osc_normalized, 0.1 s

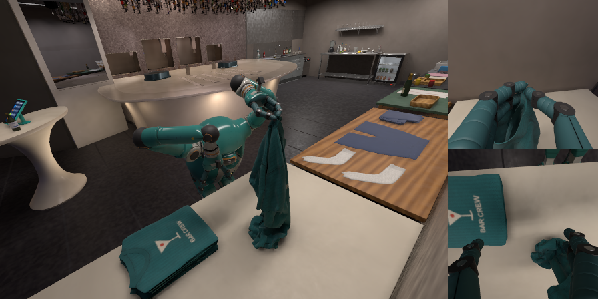R 403 -309 239, 0 0 -100, 0 100 0, 126, tips 0 -75 146, 12 74 147, -12 74 147. L 589 -163 547, 93 -17 -33, -17 -98 1, 0, tips 0 10 146, 12 -3 146, -12 -7 147. Base. Camera 994 -688 788, -70 52 -48, 62 78 -6

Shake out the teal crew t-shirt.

[0.000, 0.000, 0.000, 0.000, 0.000, 0.000, -1.00, 0.000, 0.000, 0.000, 0.000, 0.000, 0.000, 0.000, 0.000, 0.000, -0.011, 0.049, -0.112, 0.019, 0.065, 0.032, 1.00, 0.000, 0.000, 0.000, 0.000, 0.000, 0.000, 0.000, 0.000, 0.000, 0.000, 0.000, 0.000]
